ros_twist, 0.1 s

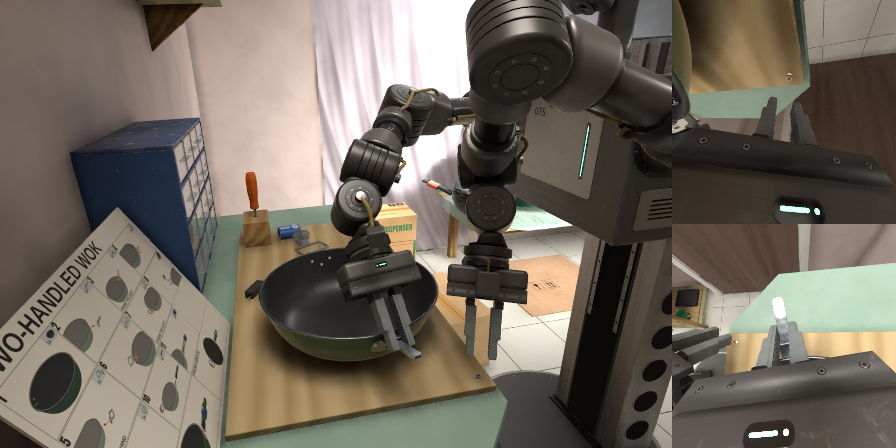R 542 271 106, -14 65 -74, 98 20 -1, 13. L 416 271 68, 24 45 -86, -90 44 -2, 20. Base. Camera 695 733 475, -14 -92 -36, -98 17 -5

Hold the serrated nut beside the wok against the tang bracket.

right_twist: {linear: {x: 0.000, y: 0.000, z: 0.000}, angular: {x: 0.00, y: 0.00, z: 0.00}}
right_gripper: {position: 0.000}
left_twist: {linear: {x: 0.000, y: 0.000, z: 0.000}, angular: {x: 0.00, y: 0.00, z: 0.00}}
left_gripper: {position: 0.020}
cmd_vel: {linear: {x: 0.000, y: 0.000}, angular: {z: 0.00}}
